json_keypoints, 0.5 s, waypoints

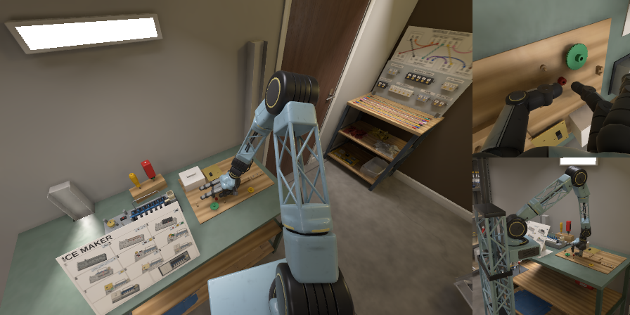R 639 117 35, 0 41 -91, 0 91 41, 18, tips 0 8 163, 30 125 156, 0 50 178, -30 127 155. Base. Camera 20 184 927, 71 -17 -69, -24 -97 0
{"arm": {"points": [638.7, 68.2, 144.7, 638.9, 99.5, 27.3, 638.8, 134.6, 42.9], "thumb": [0.0, 8.3, 163.4], "index": [30.3, 125.1, 156.3], "middle": [0.0, 50.0, 178.0], "ring": [-30.3, 127.2, 154.6]}, "base": [0.0, 0.0, 0.000]}

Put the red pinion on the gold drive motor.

{"arm": {"points": [637.9, 74.6, 126.7, 638.3, 107.9, 9.8, 638.1, 142.7, 26.0], "thumb": [0.0, 7.9, 163.3], "middle": [0.0, 49.7, 177.9], "ring": [-30.3, 127.8, 153.9]}}
